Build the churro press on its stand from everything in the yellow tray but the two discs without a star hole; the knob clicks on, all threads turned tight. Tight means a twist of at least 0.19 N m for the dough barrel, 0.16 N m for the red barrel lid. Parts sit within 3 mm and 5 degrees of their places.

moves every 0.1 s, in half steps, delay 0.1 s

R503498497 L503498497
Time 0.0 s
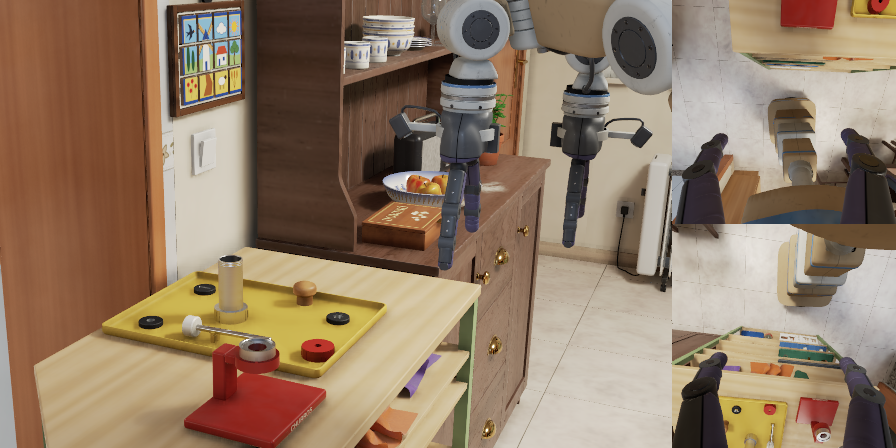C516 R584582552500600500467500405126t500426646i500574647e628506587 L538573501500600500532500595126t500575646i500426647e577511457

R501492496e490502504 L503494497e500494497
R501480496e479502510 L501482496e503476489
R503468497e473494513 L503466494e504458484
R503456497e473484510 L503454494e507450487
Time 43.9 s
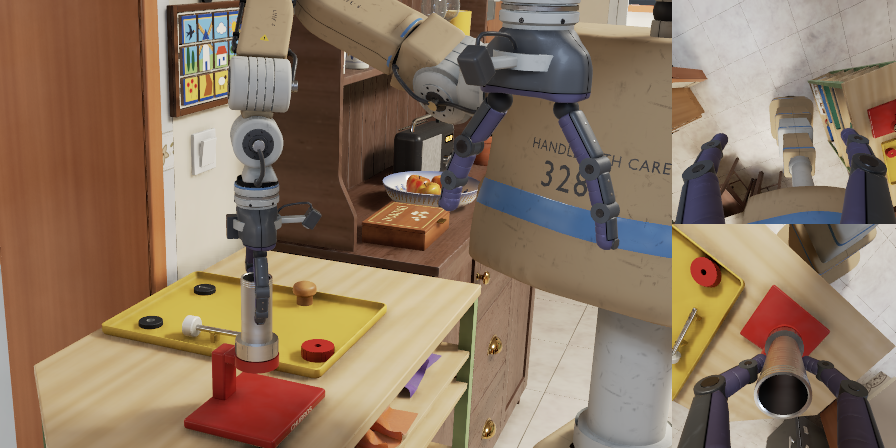C516 R477613546500600501511501401036t500474645i500526646e482504583 L541546431500600500427500569126t500575646i500426647e603478449

R503496500500552503500
R504496499500548500500
R504496499500530500500
hold
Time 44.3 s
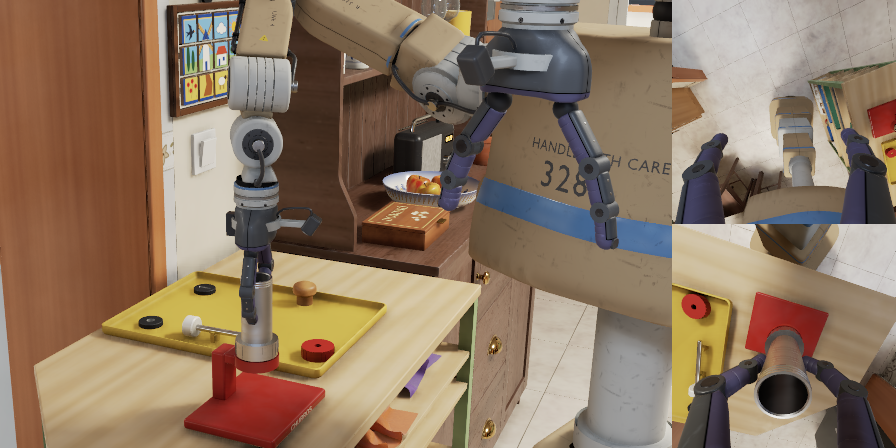C516 R477613545500600501480501402035t500474645i500526646e482504583 L541546431500600500427500569126t500575646i500426647e603478449

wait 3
Rt500515495i500477492
Rt500501500i500499500
Rt500498500i500502500
R503492500t500497500i500504500
R503478500t500494500i500507500
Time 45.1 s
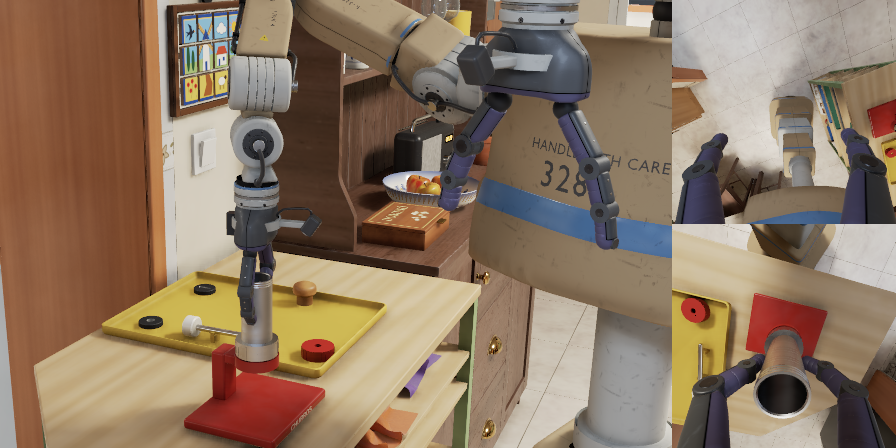C516 R477613545500600501479501402040t500471646i500528646e482504583 L541546431500600500427500569126t500575646i500426647e603478449

R504458501t500494500i500507500
R504430504500502500500t500496500
R501412510500504500500
R497424534500504500500
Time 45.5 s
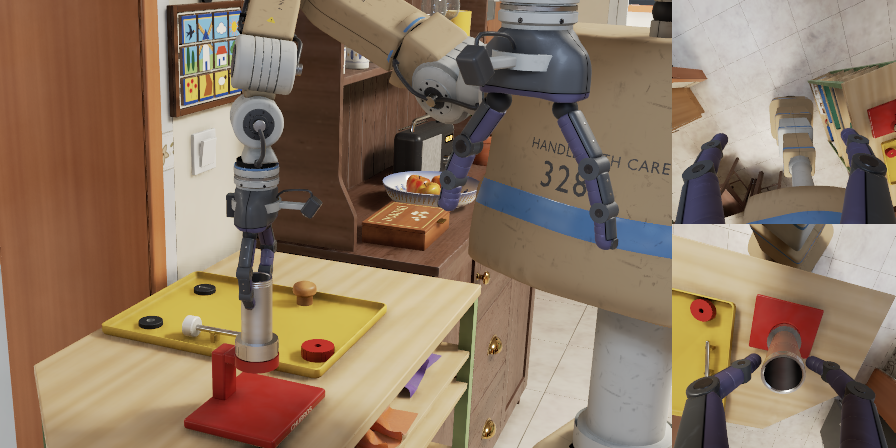C516 R477602546500600501478501402052t500465646i500534646e488497589 L541546431501600500427500569126t500575646i500426647e603478449

R492446559501506499500
R488486586501508499500i500500501
R485522606500510500500e538524566
R485546612501512501500
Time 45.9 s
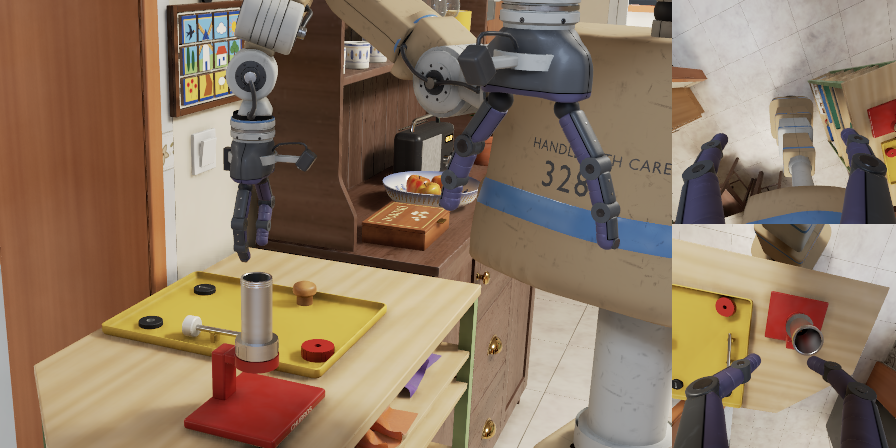C516 R474595560500600500473500404053t500465646i500535646e498499604 L541546431500600500427500569126t500575646i500426647e603478449

R485558612501512501500
R486570608503510500500
R486578602503510500500
R486586596501510501500
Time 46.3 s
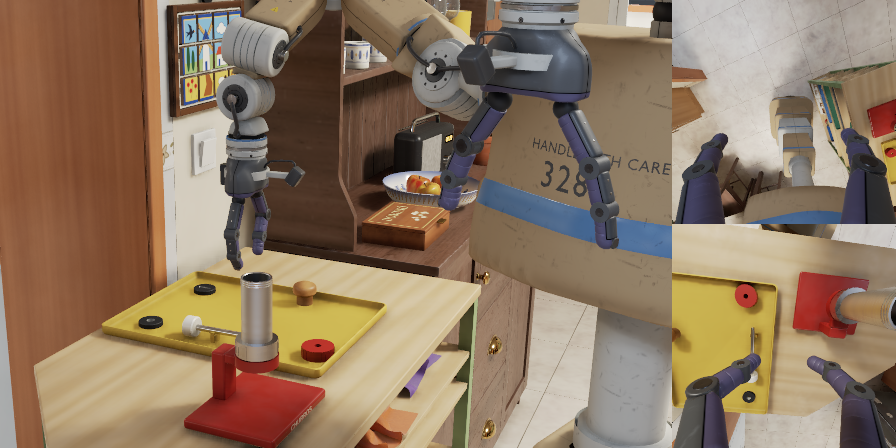C516 R470608583501600500465500406053t500465646i500535647e502505612 L541546431500600500427500569126t500575646i500426647e603478449

R489592585503508503500
R493592564503504503500
R497588542
R500564523
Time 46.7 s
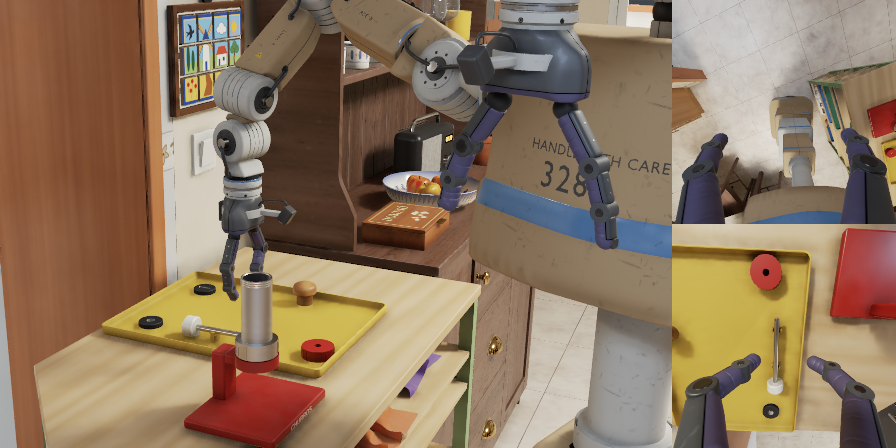C516 R467629599501600500461500408053t500465646i500535647e497516613 L541546431500600500427500569126t500575646i500426647e603478449

R503542508
R503520503
hold
hold
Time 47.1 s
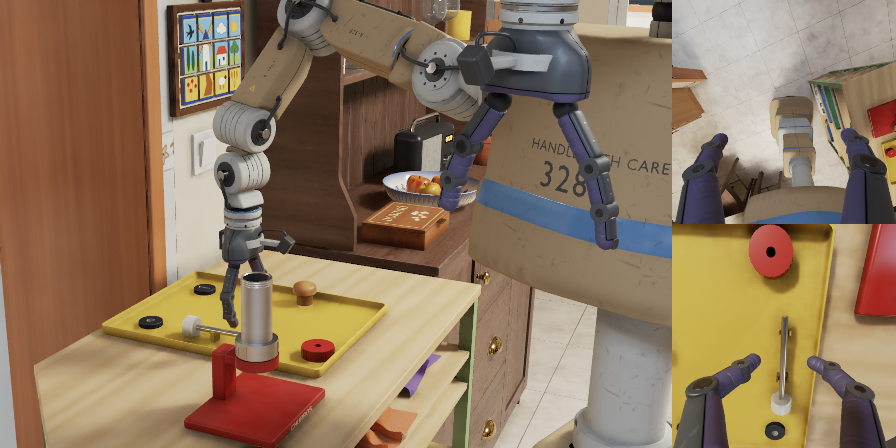C516 R466637601500600500461500408053t500465646i500535647e495520613 L541546431500600500427500569126t500575646i500426647e603478449

hold
hold
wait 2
R503510500t500505501i500495500
R503526500500502500500
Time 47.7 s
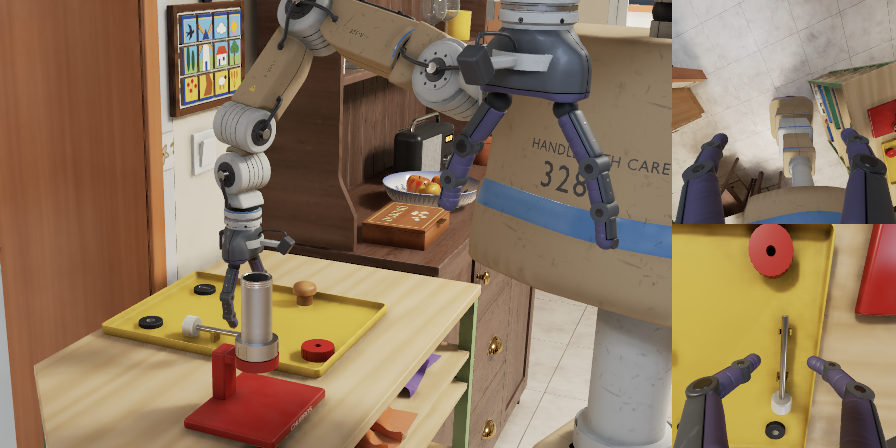C516 R466638601500600500461500408051t500466646i500534647e495521613 L541546431500600500427500569126t500575646i500426647e603478449

R503532500t500505500i500495500
R501530501t500506500i500494500
R501524501t500506500i500494500
R504516499t500505500i500494500
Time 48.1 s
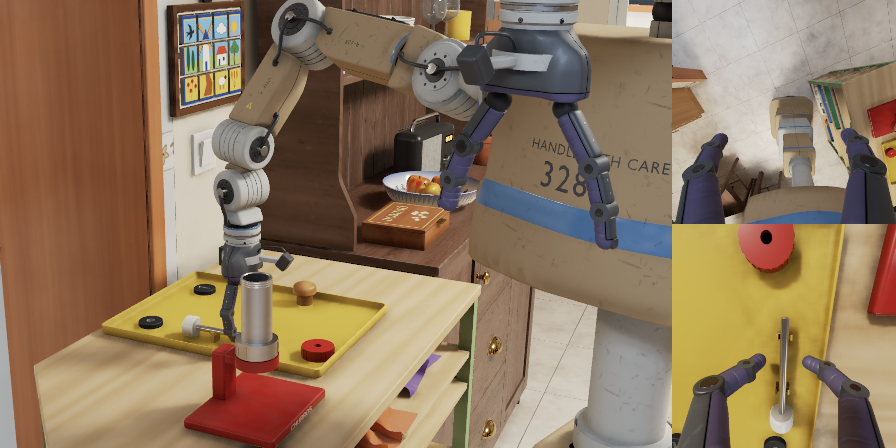C516 R466645601500600500460500408037t500474646i500527647e492526612 L541546431500600500427500569126t500575646i500426647e603478449

R503506500t500506500i500494500
R503500500t500506500i500494500
Rt500506500i500494500
Rt500506500i500494500
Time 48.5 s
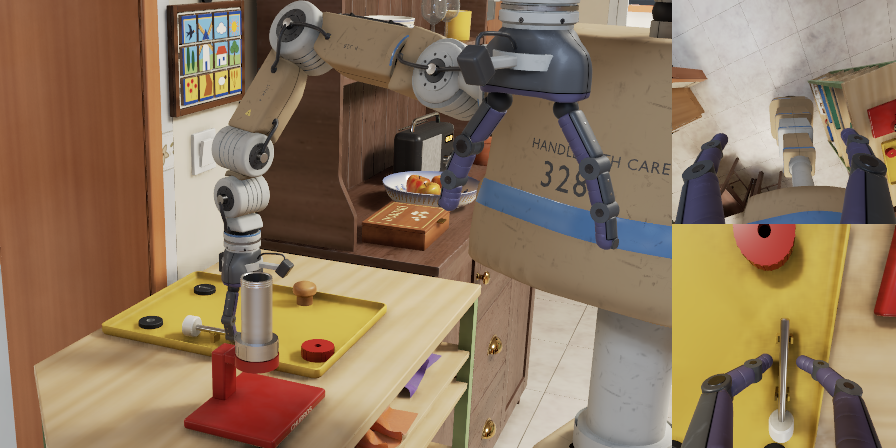C516 R466647601500600500460500408023t500481646i500520647e492528612 L541546431500600500427500569126t500575646i500426647e603478449

Rt500506500i500494500
Rt500506500i500494500
Rt500506500i500494500
Rt500506500i500494500
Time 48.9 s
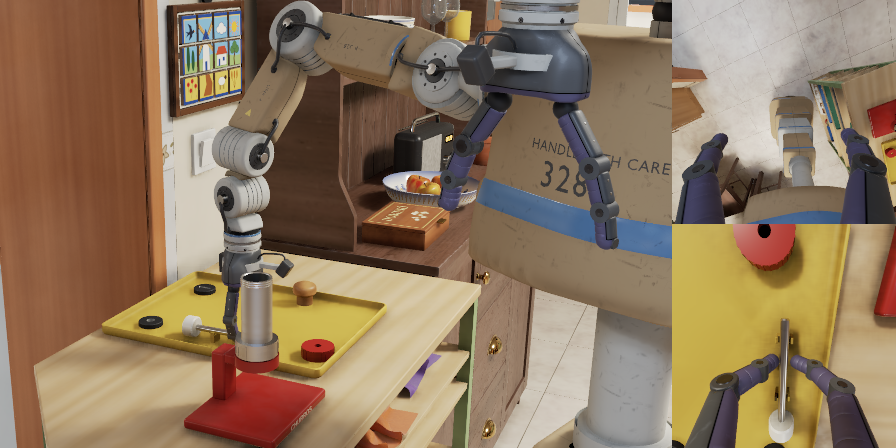C516 R466647601500600500460500408009t500488646i500513647e492528612 L541546431500600500427500569126t500575646i500426647e603478449

Rt500506500i500494500
Rt500503499i500495498
Rt500505496i500490495
Rt500508495i500485493
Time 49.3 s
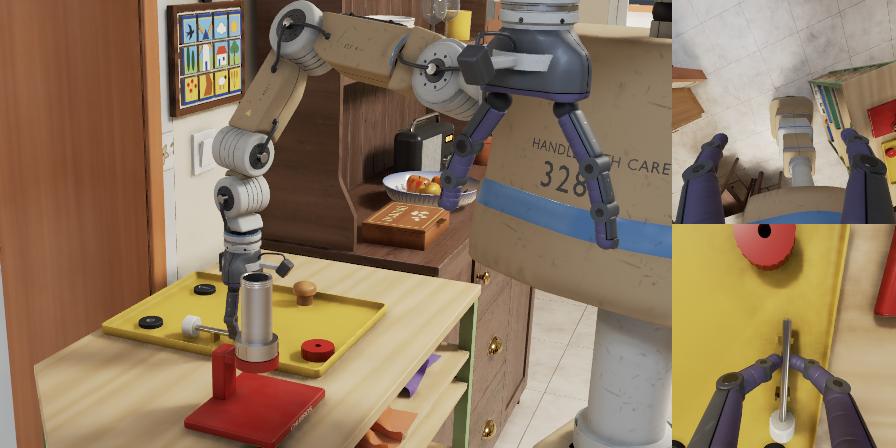C516 R466647601500600500460500408006t500489647i500512647e492528612 L541546431500600500427500569126t500575646i500426647e603478449

Rt500509495
Rt500510496i500487494
hold
hold
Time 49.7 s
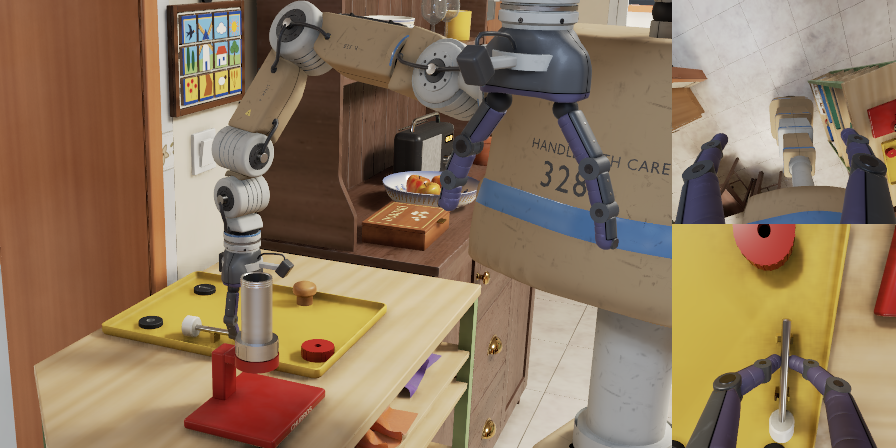C516 R466647601500600500460500408004t500490646i500511647e492528612 L541546431500600500427500569126t500575646i500426647e603478449

R501482501t500508497i500489495
R499466501t500507497i500490496
R496450504t500506498i500491497
R492440506
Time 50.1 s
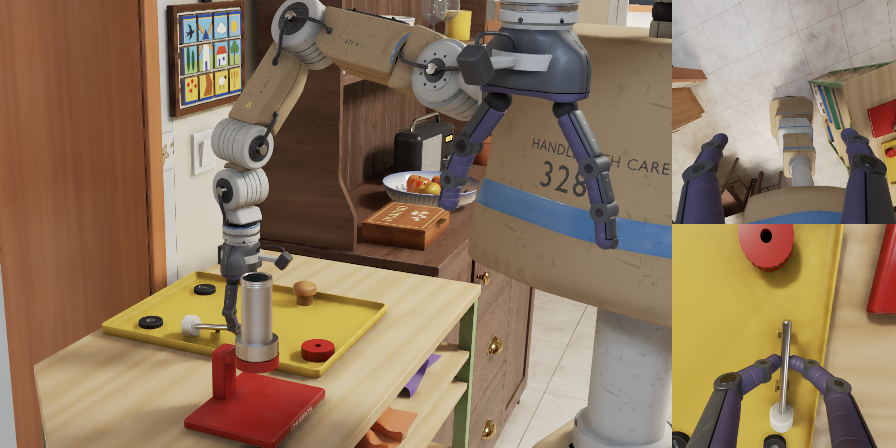C516 R465641601500600500460500408005t500490646i500511647e494523613 L541546431500600500427500569126t500575646i500426647e603478449

R484438507t500505498i500492497
R476440513
R468448516
R459454519
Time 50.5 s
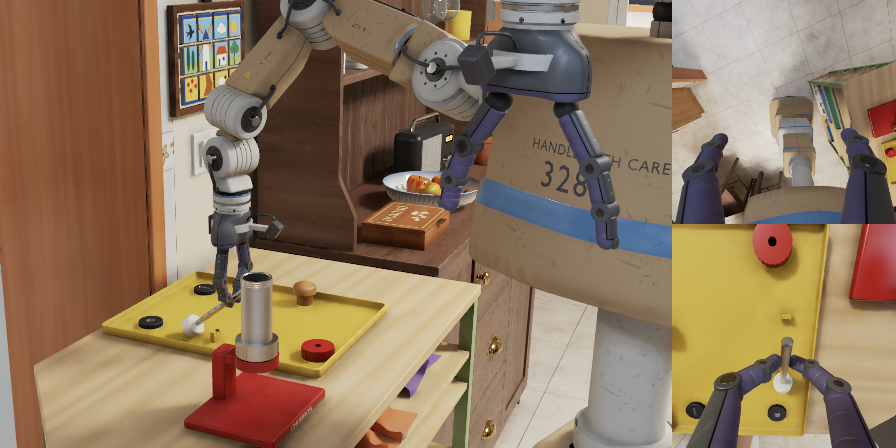C516 R460629604500600500460500408005t500490646i500511647e496516613 L541546431500600500427500569126t500575646i500426647e603478449

R455468523
R451478524i500493497
R448484524
R448490524
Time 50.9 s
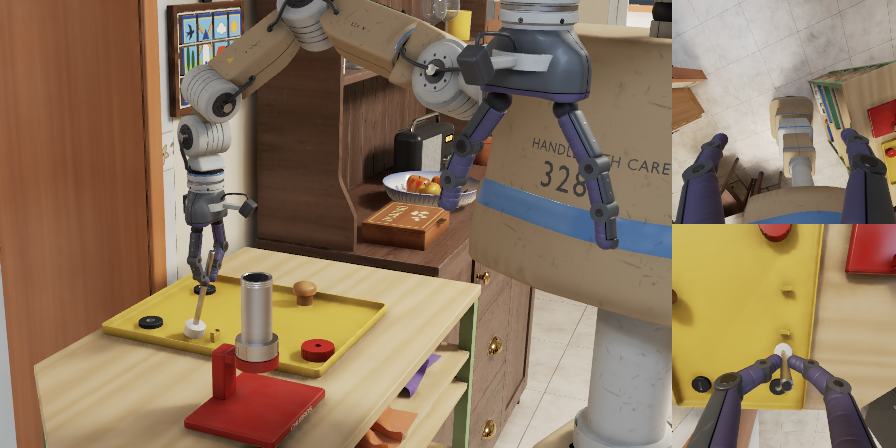C516 R448624608500600500460500408000t500492645i500508645e493519611 L541546431500600500427500569126t500575646i500426647e603478449

R456496521
R469500517i500497499
Rt500502501i500498501
R500498503
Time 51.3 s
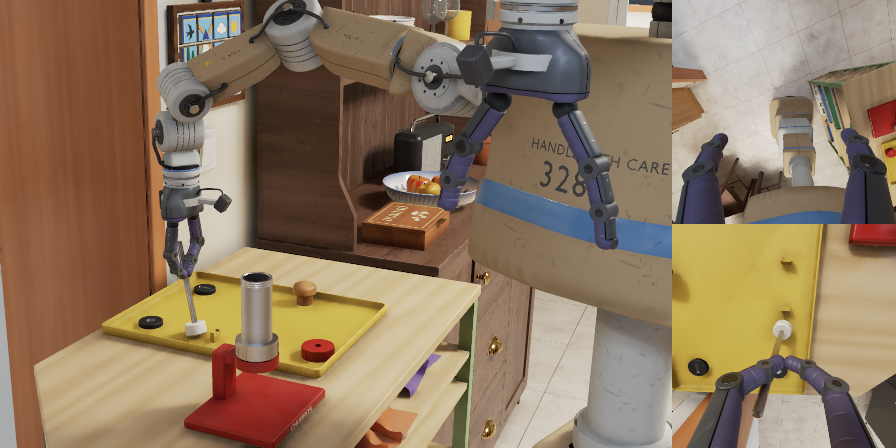C516 R440624612501600500460500408000t500493645i500507645e489526608 L541546431500600500427500569126t500575646i500426647e604478449

Ri500498501
Ri500497499
Rt500504499i500494498
Rt500504498
R506496500
hold
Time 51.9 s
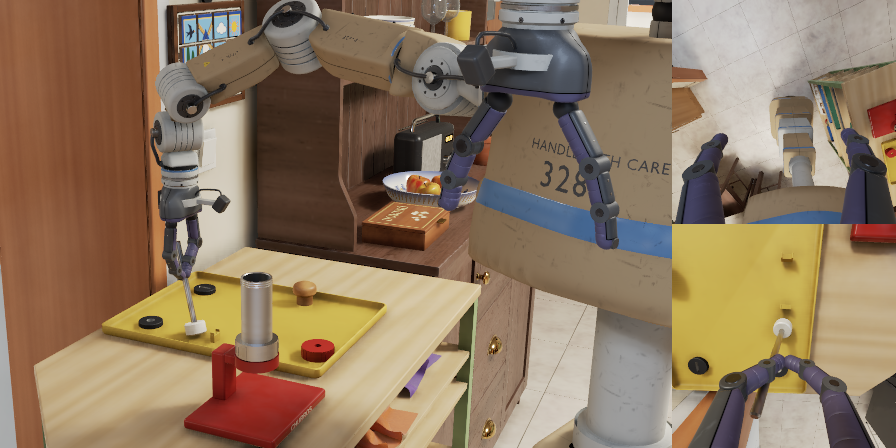C516 R440624612500600500460500408000t500494646i500507647e489526608 L541546431500600500427500569126t500575646i500426647e604478449

R507496499
R510496496
R514494491
R517494489i500495498
R517496489
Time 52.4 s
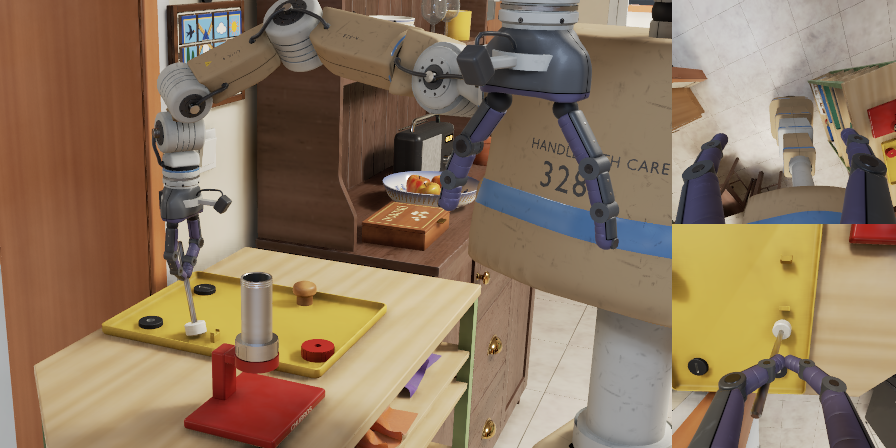C516 R441624611500600500460500408000t500494646i500507647e490524609 L541546431500600500427500569126t500575646i500426647e604478449

R516496490
R516494490
R517494489t500503499i500496498
R517496489
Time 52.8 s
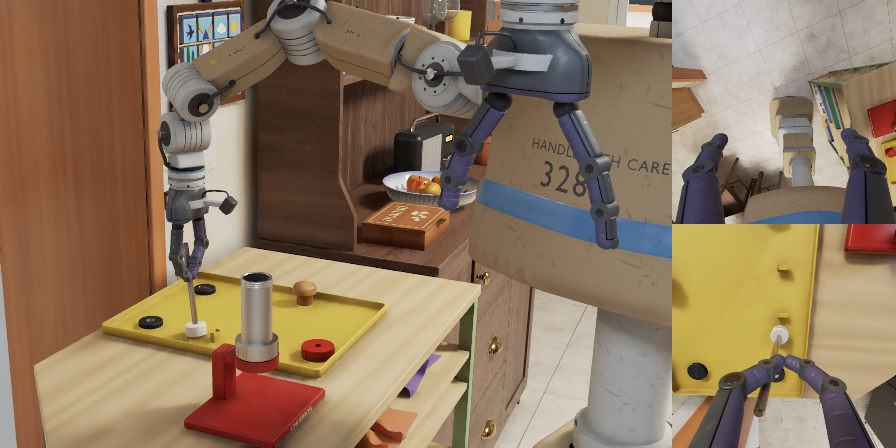C516 R444623608500600501460501408000t500494646i500507647e491522610 L541546431500600500427500569126t500575646i500426647e603478449

R516496490
R516494490t500503498
R516494490
R516496490
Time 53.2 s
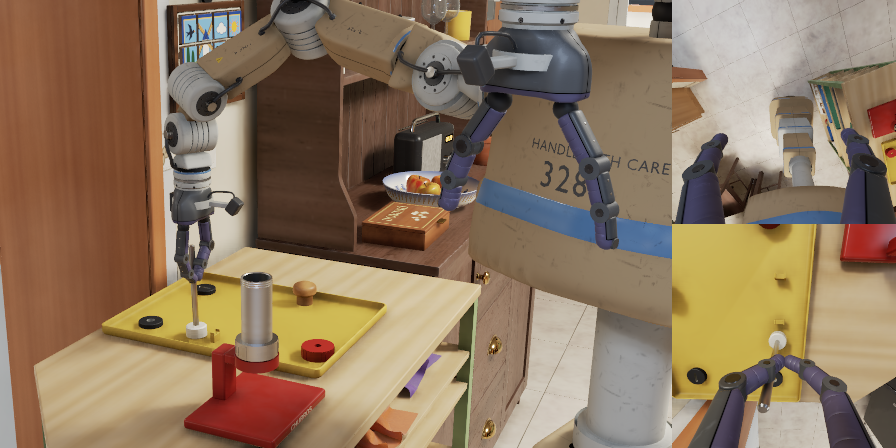C516 R447623606500600501460501408000t500494646i500507646e492520610 L541546431500600500427500569126t500575646i500426647e603478449

R516496490t500502499
R513496493
R510496496
hold
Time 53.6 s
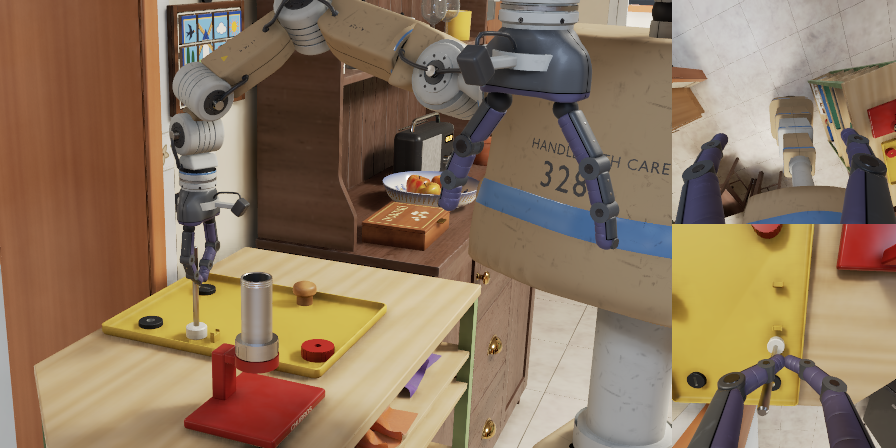C516 R449623604500600501460501408000t500493646i500507646e493519611 L541546431500600500427500569126t500575646i500426647e603478449

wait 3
Rt500502499i500497499
Rt500495500i500504500
R506498506t500485500i500514500
R509498511t500480500i500520500
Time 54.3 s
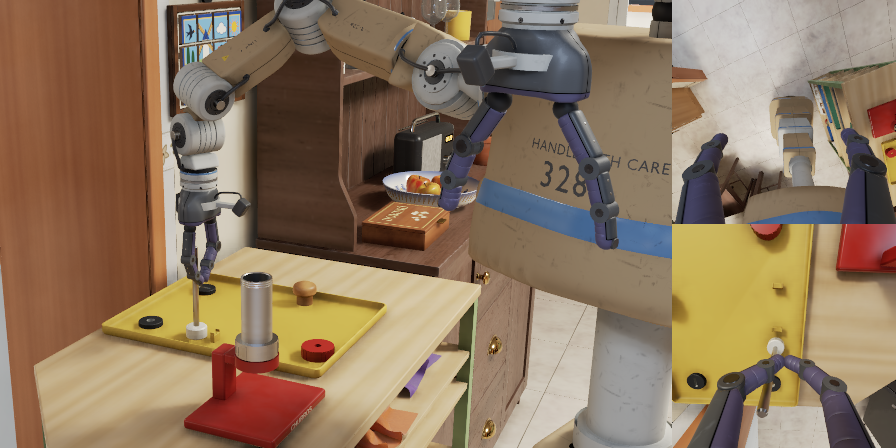C516 R449623604500600500460500408001t500491646i500508646e493519611 L541546431500600500427500569126t500575646i500426647e603478449

R510498513
R509498514
R504498513
R500498514
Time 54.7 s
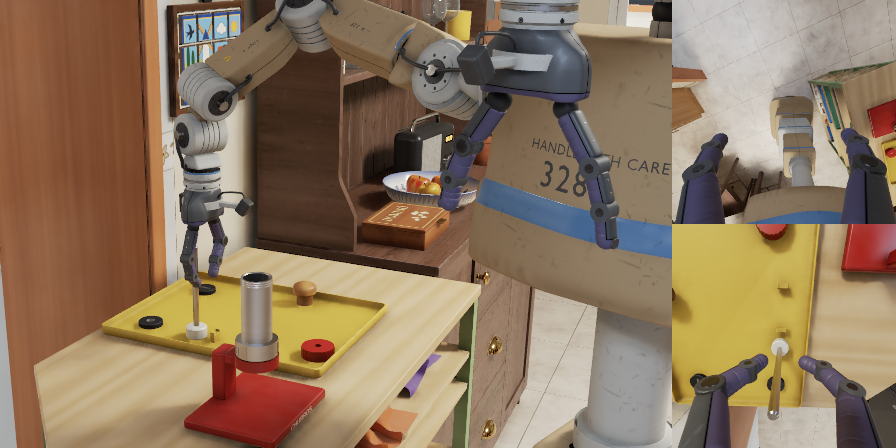C516 R450623607500600500460500408037t500473646i500526646e494518611 L541546431500600500427500569126t500575646i500426647e603478449

R496496510
R493496507t500501500i500499500
R492496506
R492498506
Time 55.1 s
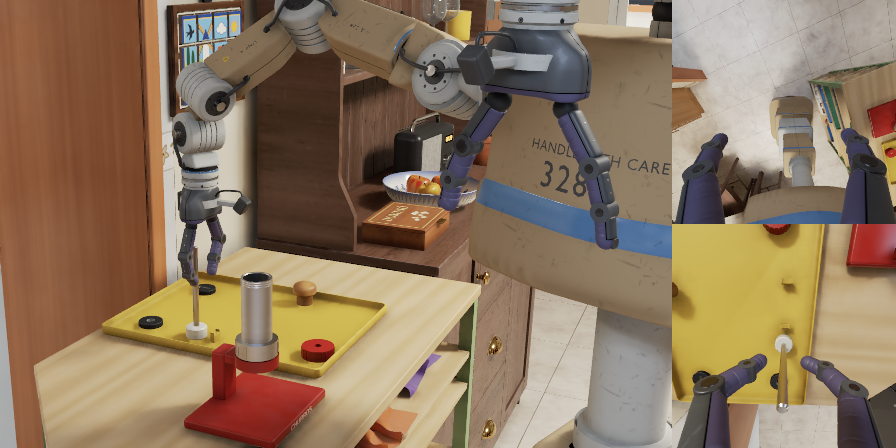C516 R448623609500600500460500408037t500473646i500527646e493519611 L541546431500600500427500569126t500575646i500426647e603478449

R492498506
R492496506499500501500
hold
R501496501500500500500
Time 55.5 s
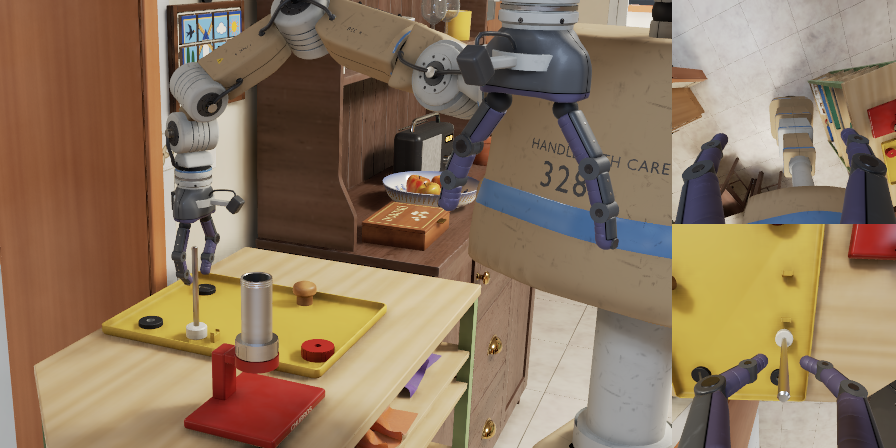C516 R445623610500600500460500408036t500473646i500526646e492521610 L541546431500600500427500569126t500575646i500426647e603478449

hold
hold
hold
Rt500504500i500495500
hold
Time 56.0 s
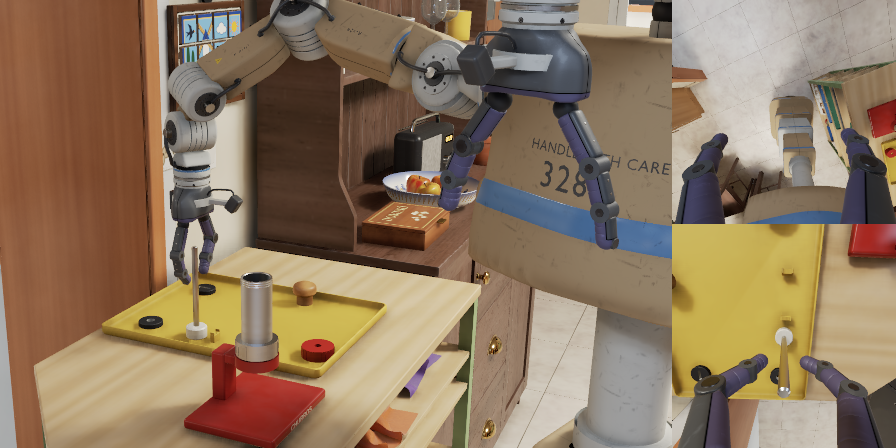C516 R445623610500600500460500408034t500474646i500525646e492521610 L541546431500600500427500569126t500575646i500426647e604478449

Rt500504500
Rt500504500i500495500
Rt500504500
Rt500504500i500496500
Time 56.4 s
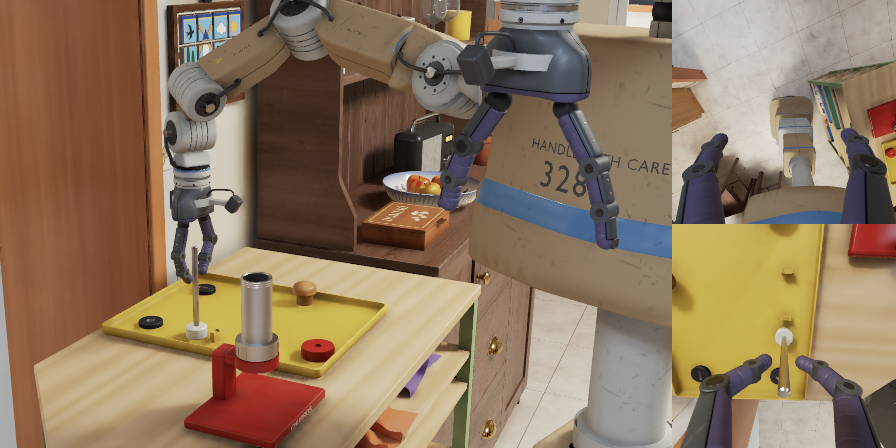C516 R445624610500600500460500408023t500480646i500519646e492521610 L541546431500600500427500569126t500575646i500426647e603478449

Rt500504500i500495500
Rt500504500
Rt500504500i500495500
Rt500504500i500495500
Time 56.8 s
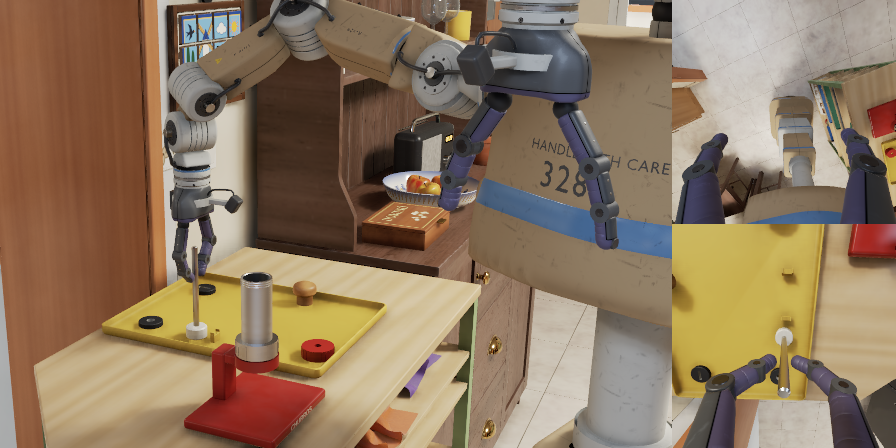C516 R445624610500600500460500408013t500485646i500515646e492521610 L541546431500600500427500569126t500575646i500426647e603478449

Rt500504500i500495500
Rt500504500i500495500
Rt500502500i500499500
Rt500503498i500494497
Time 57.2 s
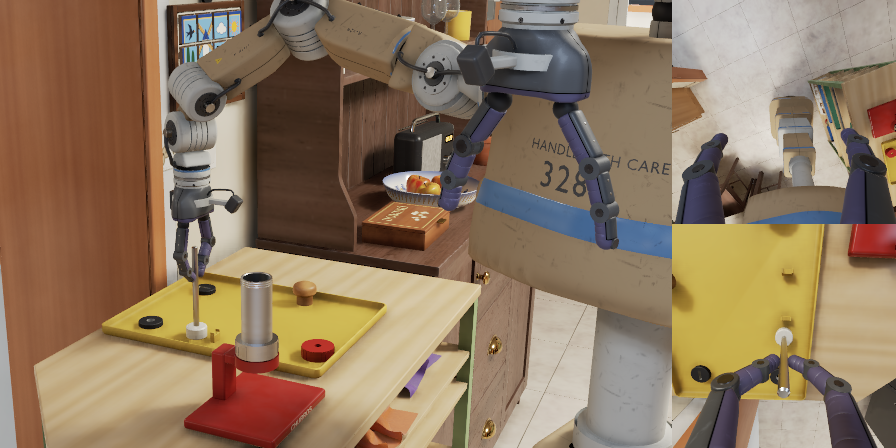C516 R445623610500600500460500408007t500488646i500511647e492521610 L541546431500600500427500569126t500575646i500426647e603478449

Rt500507497i500488495
Rt500510495i500484492
Ri500485493
Rt500510496i500485493
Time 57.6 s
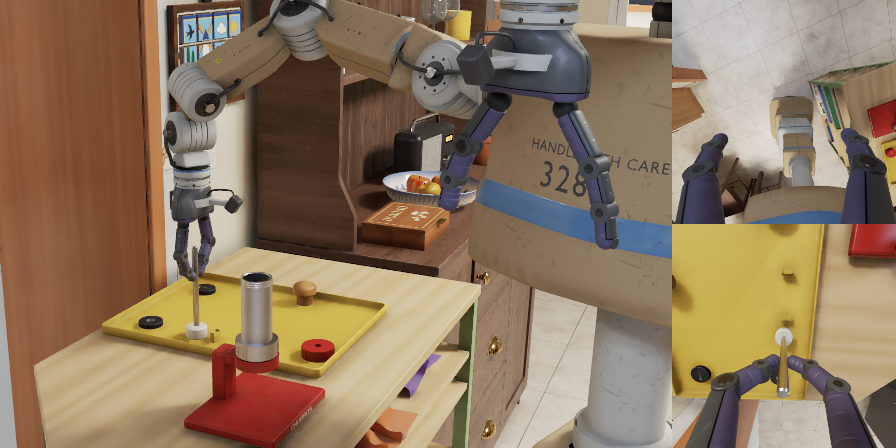C516 R445624610500600500460500408005t500488645i500510646e492521610 L541546431500600500427500569126t500575646i500426647e603478449

hold
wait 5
R504478501t500515493i500478489
R506458500t500520490i500472484
R507432493500494500500i500471484
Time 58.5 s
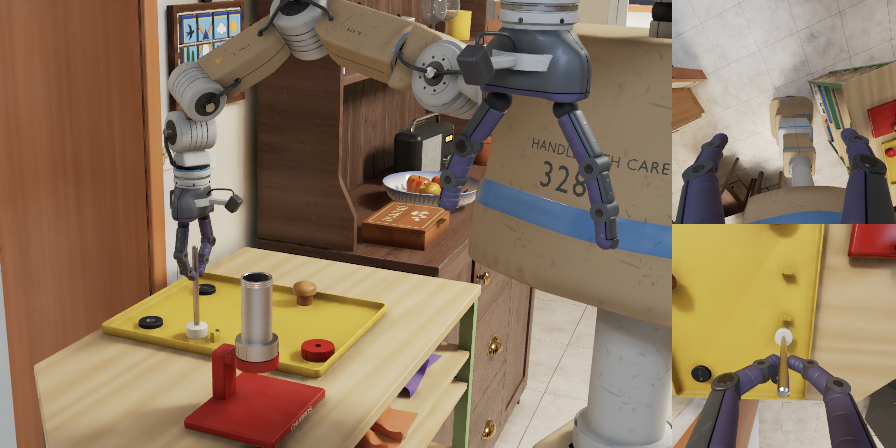C516 R445621611500600500460500408004t500489645i500510646e493518610 L541546431500600500427500569126t500575646i500426647e604478449

R511412483500488500500i500471483
R521400465500476500500
R528398446500464500500
R535402431500456500500
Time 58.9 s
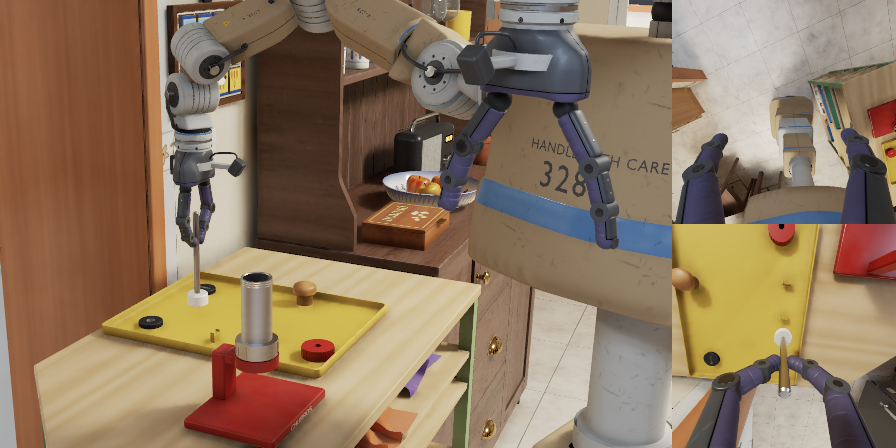C516 R448603605500600500472500404003t500489645i500510646e499504610 L541546431501600500427500569126t500575646i500426647e604478449

R542412421499450499500
R543422416499448499500
R545424409499446499500
R546432405497448497500
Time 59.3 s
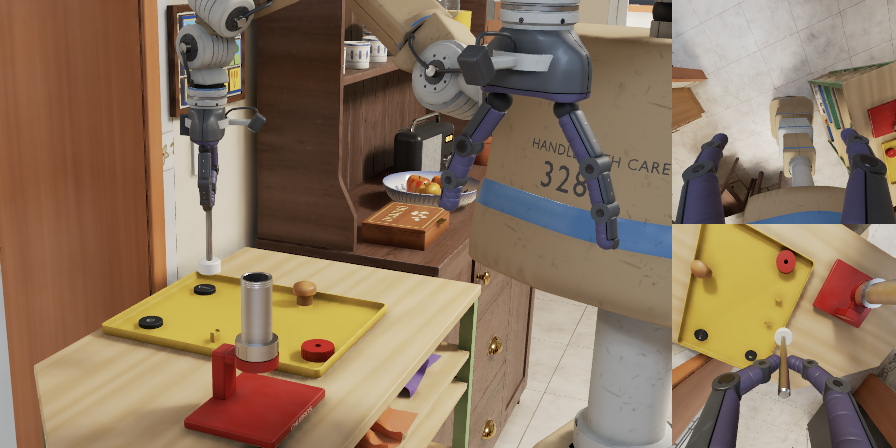C516 R456585588499600501509501400003t500489645i500510646e506492606 L541546431501600500427500569126t500575646i500426647e603478449

R549434402497446497500
R549436402499448499500e506472472
R549438402499452499500e494482475
R549446402497464497500e489486472
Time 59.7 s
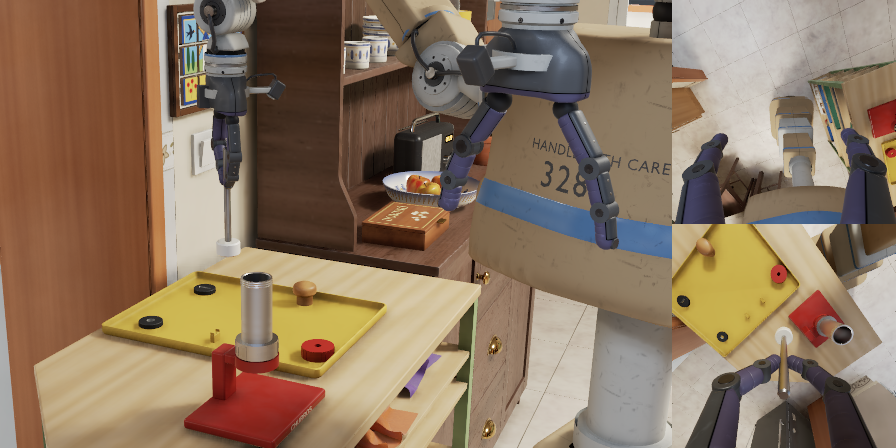C516 R466571568499600501546501411003t500489645i500510646e509485600 L541546431501600500427500569126t500575646i500426647e603478449

R549454402497474497500
R541476416499486499500
R534498435e467506476
R522516460497498497500
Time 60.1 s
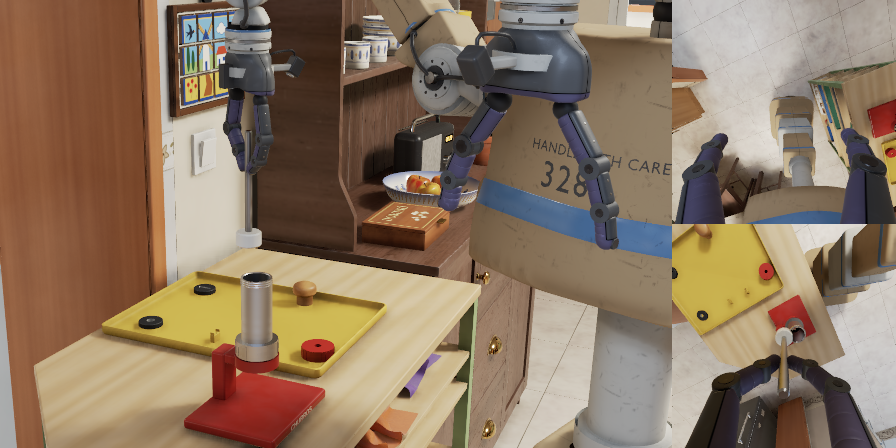C516 R475564549499600502560502420003t500489645i500510646e506482593 L541546431500600500427500569126t500575646i500426647e603478449

R510526484
R504516496
hold
hold
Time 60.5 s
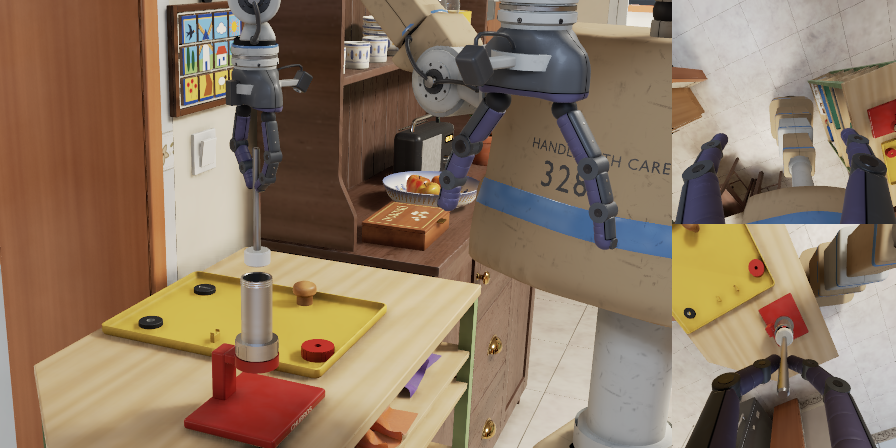C516 R477568546500600501560500420003t500489645i500510646e503484593 L541546432501600500427500569126t500575646i500426647e603478449

hold
hold
hold
hold
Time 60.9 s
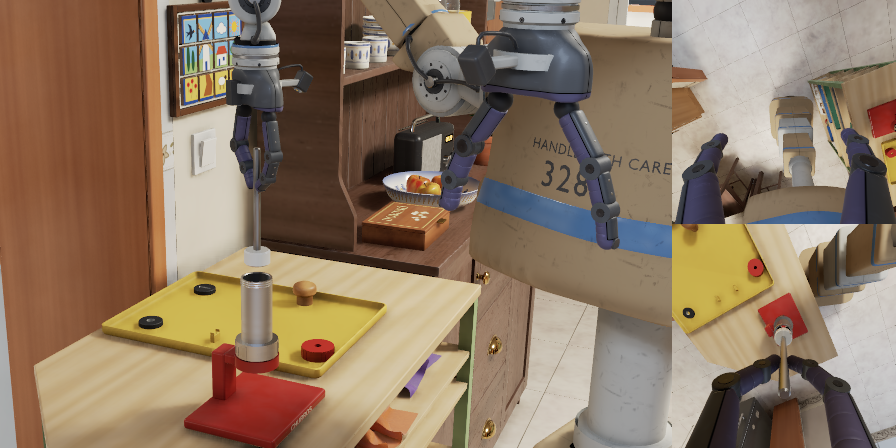C516 R477568545501600500560500420003t500489645i500510646e503485593 L541546431500600500427500569126t500575646i500426647e603478449

hold
R503510500
R501520499
R501522499
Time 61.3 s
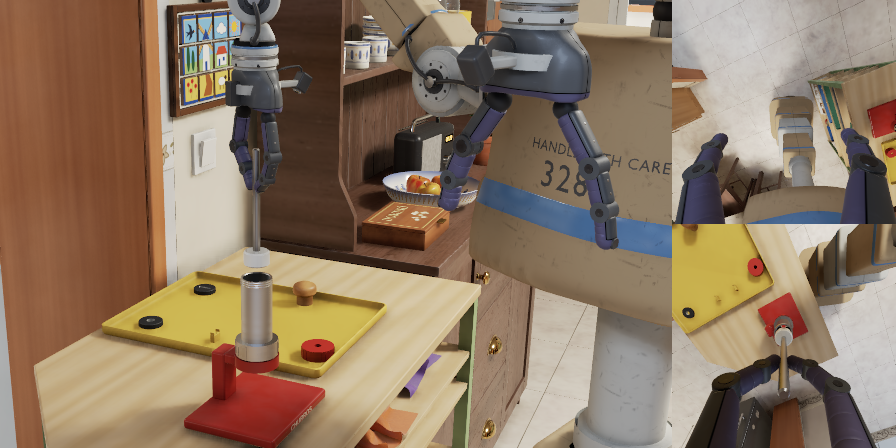C516 R477570545501600500560500420003t500489645i500510646e501486593 L541546431500600500427500569126t500575646i500426647e603478449

R503520500
R504520501
R504522501
R504534501
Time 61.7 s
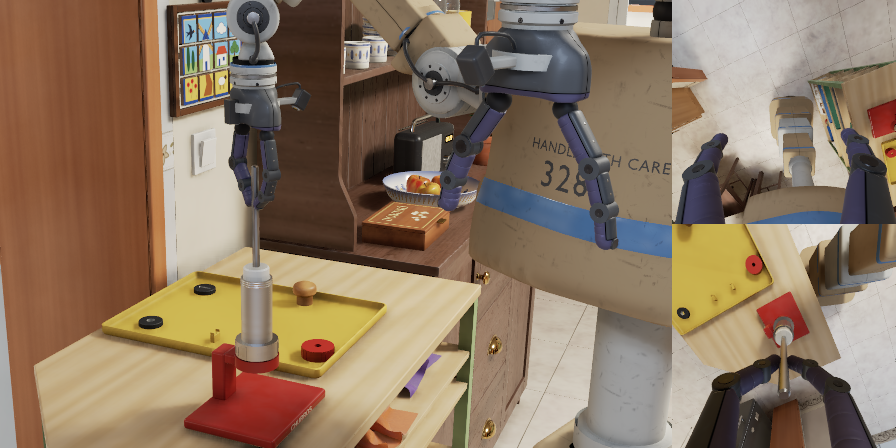C516 R476575545501600500560500420003t500489645i500510646e499488593 L541546431500600500427500569126t500575646i500426647e603478449

R506550503
R506562503
R503568503
R504562501
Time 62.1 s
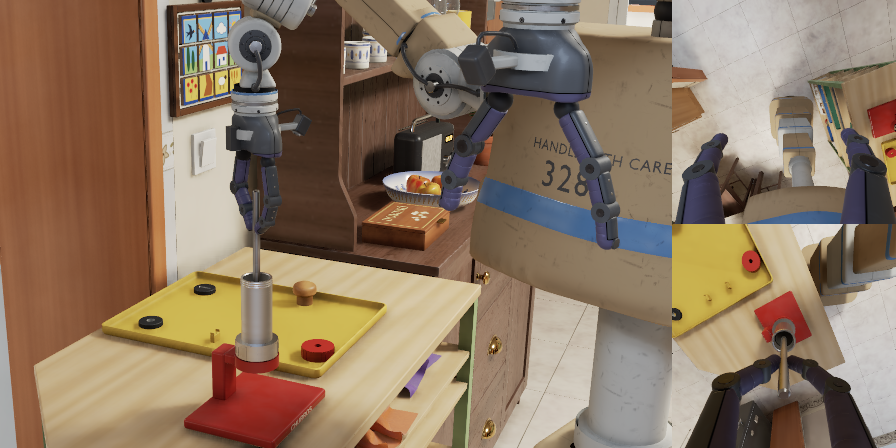C516 R476586545501600500560500420003t500489645i500509646e492494592 L541546431500600500427500569126t500575646i500426647e603478449

R504552501
R506538500
R504524501
R504512501
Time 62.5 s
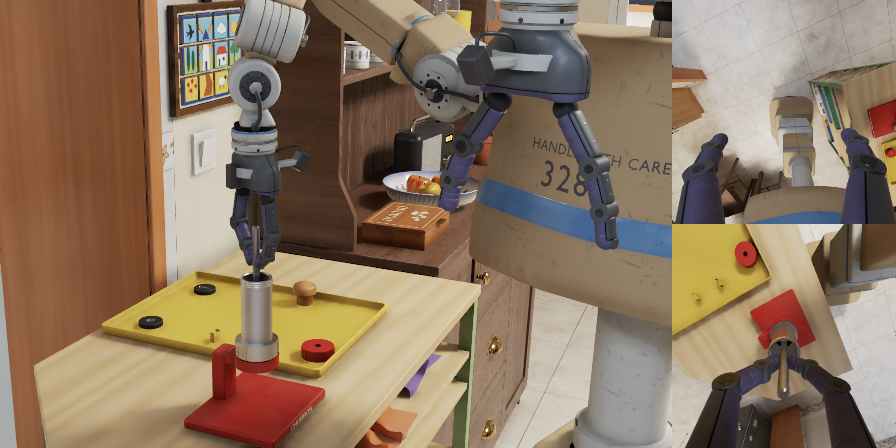C516 R477596546501600500560500420003t500489645i500509646e489498591 L541546431500600500427500569126t500575646i500426647e603478449

hold
hold
hold
Rt500510495i500485493
Rt500499500i500499500
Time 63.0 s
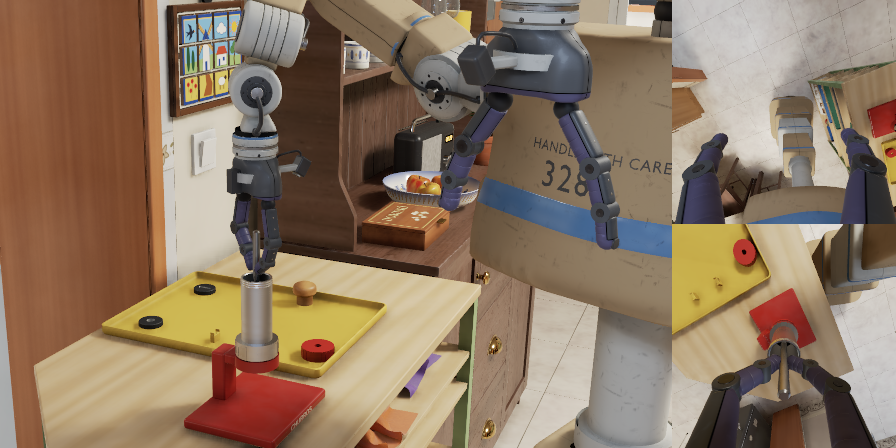C516 R477597546500600500560500420003t500489645i500510646e488498591 L541546431500600500427500569126t500575646i500426647e603478449

Rt500498500i500502500
R504500501t500496500i500504500
R503484500t500490500i500511500
R503462500499498501500t500477501i500525500
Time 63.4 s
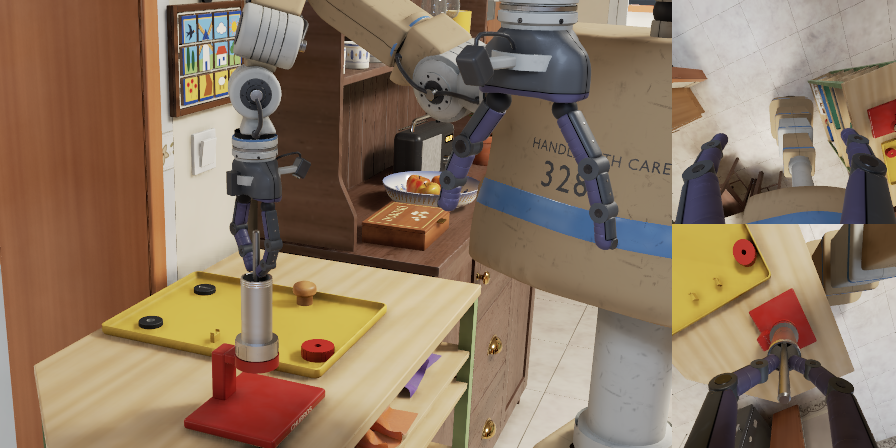C516 R476596546501600500560500420014t500484645i500515646e489498591 L541546431501600500427500569126t500575646i500426647e603478449

R504436501499490501500t500468501i500533500
R503420508500480500500i500527500
R493430524500470500500t500486500
R482450547500460500500i500506500
